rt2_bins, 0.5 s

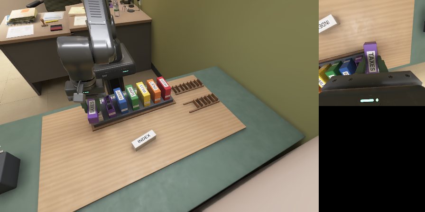R 530 -154 156, -4 -10 -99, -12 -99 10, 31. Base. Camera 942 -90 575, -59 31 -75, 42 91 4

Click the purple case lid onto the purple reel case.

0 74 173 124 122 134 152 206 128 128 128
